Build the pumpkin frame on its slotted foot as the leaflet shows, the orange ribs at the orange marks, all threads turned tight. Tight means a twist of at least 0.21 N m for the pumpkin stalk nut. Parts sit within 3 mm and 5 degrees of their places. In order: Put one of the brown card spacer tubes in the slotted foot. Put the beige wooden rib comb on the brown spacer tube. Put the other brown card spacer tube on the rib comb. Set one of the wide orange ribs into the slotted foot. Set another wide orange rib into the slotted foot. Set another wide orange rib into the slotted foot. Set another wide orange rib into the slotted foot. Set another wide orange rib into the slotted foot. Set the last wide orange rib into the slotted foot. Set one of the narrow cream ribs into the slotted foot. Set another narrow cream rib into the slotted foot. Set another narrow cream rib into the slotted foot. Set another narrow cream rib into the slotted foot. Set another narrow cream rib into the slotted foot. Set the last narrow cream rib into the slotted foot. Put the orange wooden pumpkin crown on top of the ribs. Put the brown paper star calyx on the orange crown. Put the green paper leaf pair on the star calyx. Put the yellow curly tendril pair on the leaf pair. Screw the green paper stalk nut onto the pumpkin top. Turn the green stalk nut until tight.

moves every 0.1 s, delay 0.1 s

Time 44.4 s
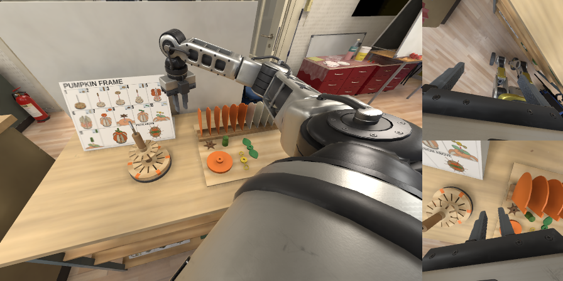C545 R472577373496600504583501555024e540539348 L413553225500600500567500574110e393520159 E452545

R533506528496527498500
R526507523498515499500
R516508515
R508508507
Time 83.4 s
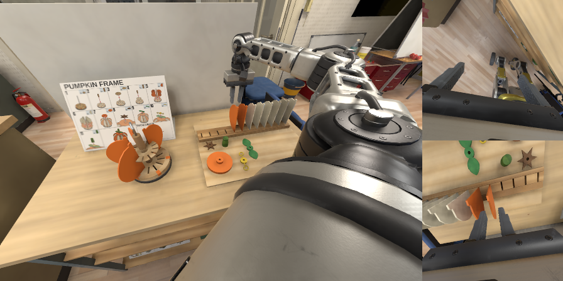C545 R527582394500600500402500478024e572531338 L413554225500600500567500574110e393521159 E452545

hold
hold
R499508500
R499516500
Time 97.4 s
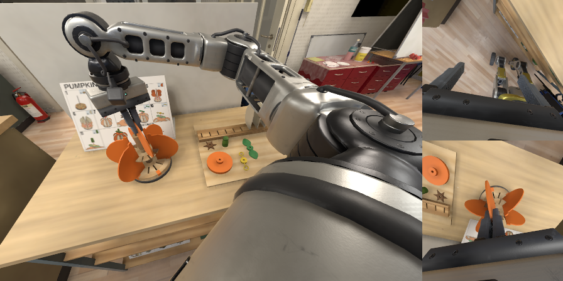C545 R447566327500600500427500432003e515525346 L413554225500600500567500574110e394520159 E452545

hold
hold
hold
R501504501
R501507501
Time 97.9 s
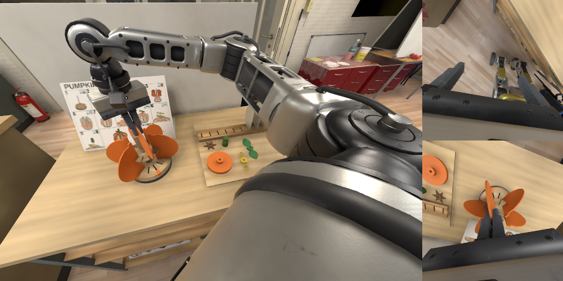C545 R447568327500600500427500432003e515526346 L413554225500600500567500574110e394520159 E452545

R501510501
R500511501
R500513500
R500516500
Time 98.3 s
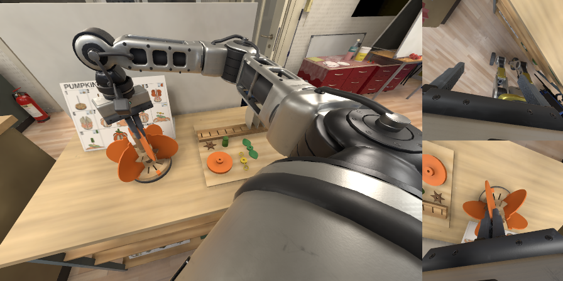C545 R447572327500600500427500432003e516528346 L413554225500600500567500574110e394520159 E452545

R500520500
R500523500
R500523500
R500523500
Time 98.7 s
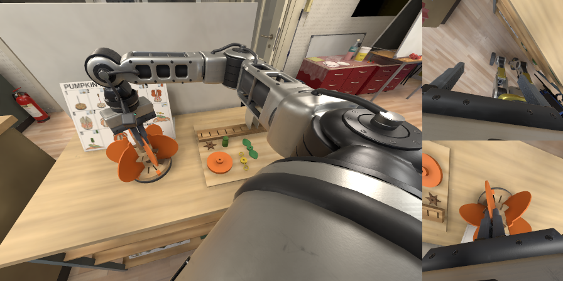C545 R447580327500600500427500432003e516532346 L413554225500600500567500574110e394520159 E452545

R500522500
R500522500
R500518500
R500513499
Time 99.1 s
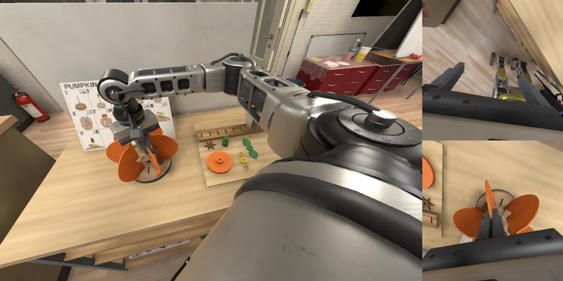C545 R447590328500600500427500432003e517536346 L413554225500600500567500574110e394520159 E452545

R500506500
hold
hold
R500501500500500500511
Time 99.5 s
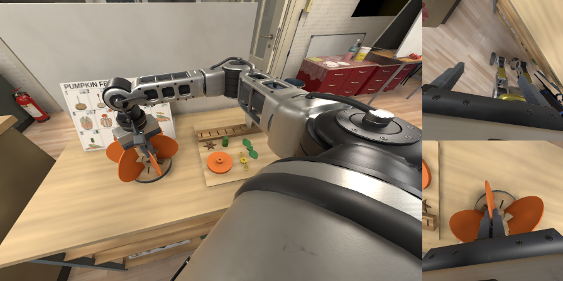C545 R447594327500600500427500432003e517538346 L413554225500600500567500574110e394520159 E452545

hold
hold
hold
hold
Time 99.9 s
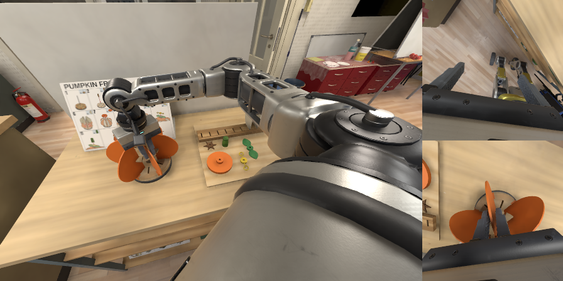C545 R447594327500600500427500432014e517538346 L413554225500600500567500574110e394520159 E452545

hold
hold
hold
R500490500
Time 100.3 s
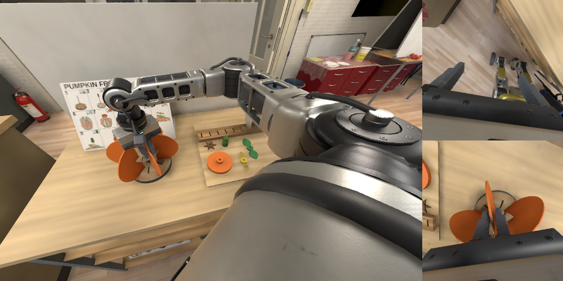C545 R447594327500600500427500432014e517538346 L413554225500600500567500574110e394520159 E452545

R501480500
R502473501
R505470504
R516476512499503500500
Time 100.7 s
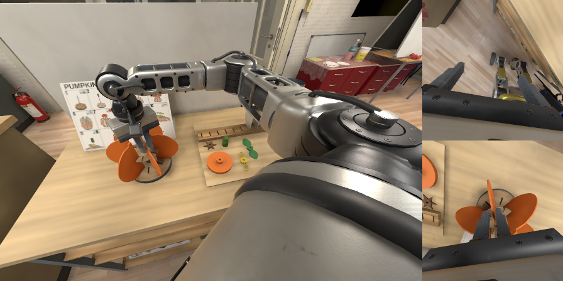C545 R447585328500600500427500432014e517534346 L413554225500600500567500574110e394520159 E452545

R529484521499508500500
R540490529500520500500
R546494533500532499500
R545497532500542500500e548495500
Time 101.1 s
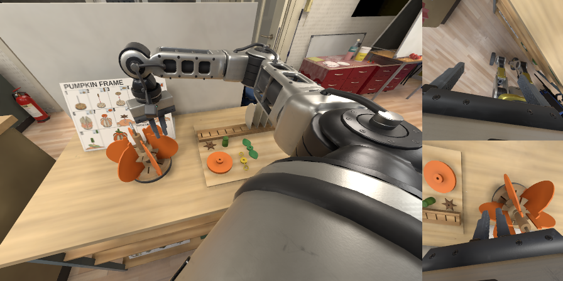C545 R461578338499600500414499449014e530531348 L413554225500600500567500574110e394520159 E452545

R541499529500547500500
R537500527500549500500
R536500526500550499510
R536500525500550499500
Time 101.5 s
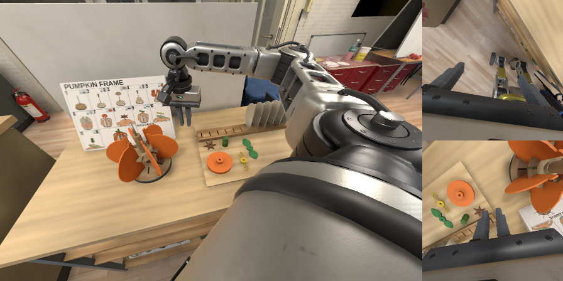C545 R479578350499600500402499517014e549530347 L413554225500600500567500574110e394520159 E452545

R535500525500550500500
R535501526500550500500
R535500526500550500500
R535500525500550500500
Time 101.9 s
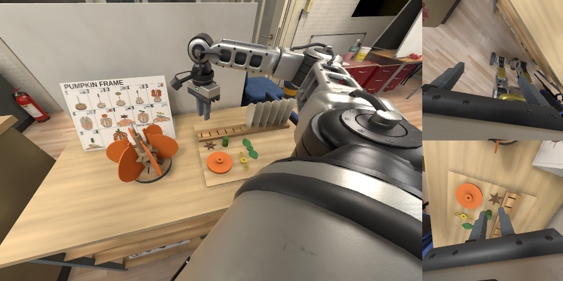C545 R494578362500600500441500580024e562531343 L413554225500600500567500574110e394520159 E452545

R535500525500550500500
R535500525500550500500
R535500525500550500500
R535500525500550500500
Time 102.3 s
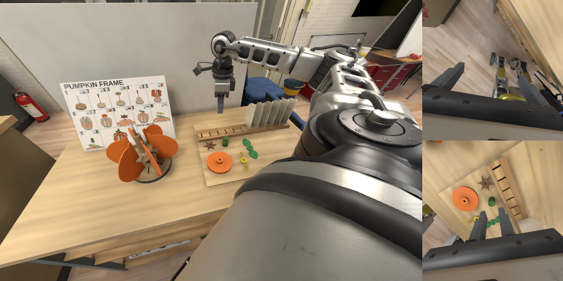C545 R510578372500600500513500599024e572530338 L413554225500600500567500574110e394520159 E452545

R536501526500550499500
R537501527500549499500
R539501528500548500500
R542502530501542500500
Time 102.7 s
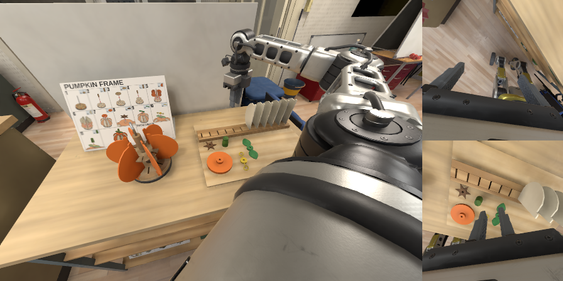C545 R526578384500600500577500564024e577530335 L413554225500600500567500574110e394520159 E452545

R544503532501534500500
R539504528500522500500
R531506522500512499500
R519509514
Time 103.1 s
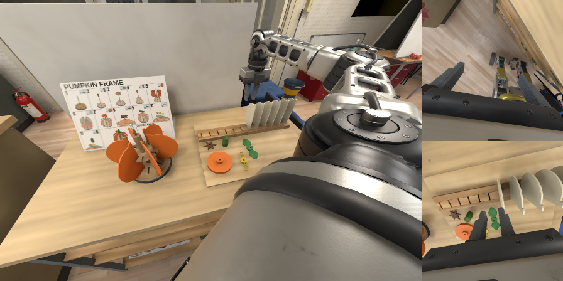C545 R544579397500600500597501524024e579530334 L413554225500600500567500574110e394520159 E452545

R509509507
R503505503
R501502501
hold
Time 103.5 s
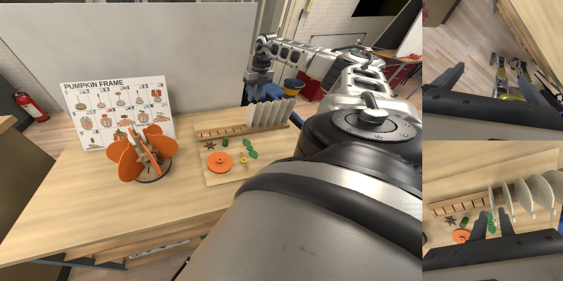C545 R548582400500600500597500522024e578530334 L413554225500600500567500574110e394520159 E452545

hold
R500507499
R500516499500501501500
R500522500
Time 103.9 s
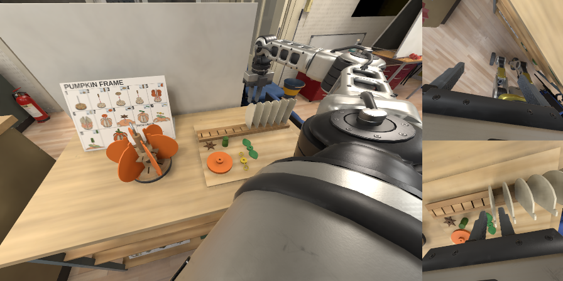C545 R548585399500600500597500522024e578531334 L413554225500600500567500574110e394520159 E452545

R500523501500500500500
R499519500
R500513500
R500507500
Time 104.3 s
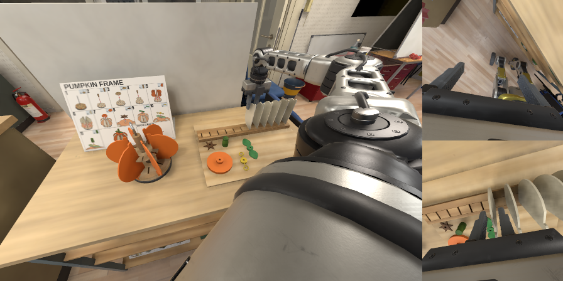C545 R548593399500600500598500522024e578532334 L413554225500600500567500574110e394520159 E452545

hold
hold
R500499500500500500476
hold
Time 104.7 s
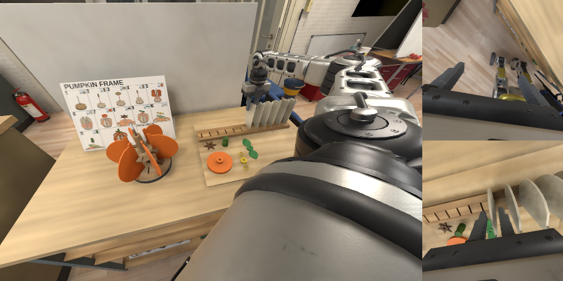C545 R548595399500600500598500522024e578532334 L413554225500600500567500574110e394520159 E452545

hold
hold
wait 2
R500490500
R498480499
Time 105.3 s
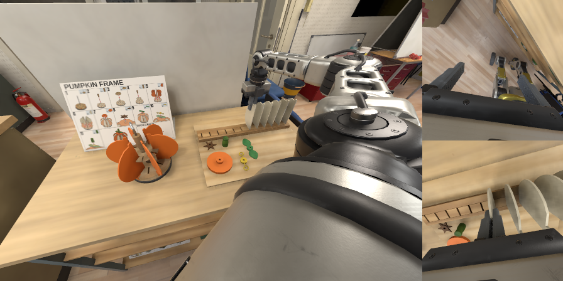C545 R548594399500600500598500522003e578532334 L413554225500600500567500574110e394520159 E452545

R491474493
R480473486
R468474476
R457475468
